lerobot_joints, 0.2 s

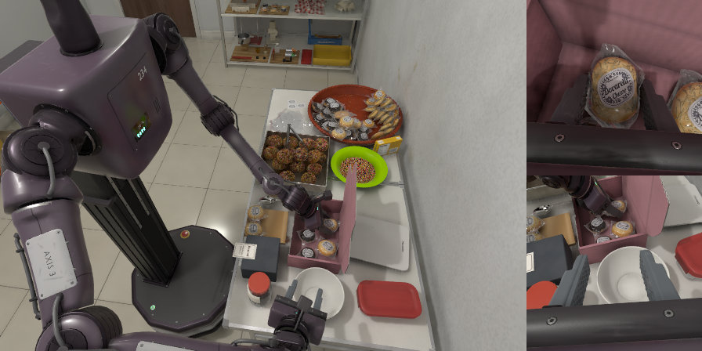R joints 50 50 -56 65 -66 35 -165, 558 -214 239, 12 85 -52, 99 -14 0, 50. L joints 21 8 -46 59 18 -46 -136, 606 112 21, 60 14 -79, 22 -97 0, 49. Torso joints 794. Base. Camera 539 -483 971, -17 62 -77, 97 23 -3
{"right_j1.pos": 49.7, "right_j2.pos": 50.2, "right_j3.pos": -56.0, "right_j4.pos": 65.1, "right_j5.pos": -65.7, "right_j6.pos": 34.8, "right_j7.pos": -165.1, "right_grip.pos": 45, "left_j1.pos": 21.0, "left_j2.pos": 7.6, "left_j3.pos": -45.9, "left_j4.pos": 58.6, "left_j5.pos": 17.6, "left_j6.pos": -46.1, "left_j7.pos": -135.6, "left_grip.pos": 45, "t1.pos": 794.0, "forward.pos": 0.0, "left.pos": 0.0, "turn_left.pos": 0.0}

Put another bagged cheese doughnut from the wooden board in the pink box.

{"right_j1.pos": 49.7, "right_j2.pos": 50.2, "right_j3.pos": -56.0, "right_j4.pos": 65.1, "right_j5.pos": -65.8, "right_j6.pos": 34.9, "right_j7.pos": -165.1, "right_grip.pos": 45, "left_j1.pos": 21.1, "left_j2.pos": 7.4, "left_j3.pos": -46.0, "left_j4.pos": 57.9, "left_j5.pos": 17.5, "left_j6.pos": -45.8, "left_j7.pos": -135.5, "left_grip.pos": 75, "t1.pos": 794.0, "forward.pos": 0.0, "left.pos": 0.2, "turn_left.pos": 0.0}
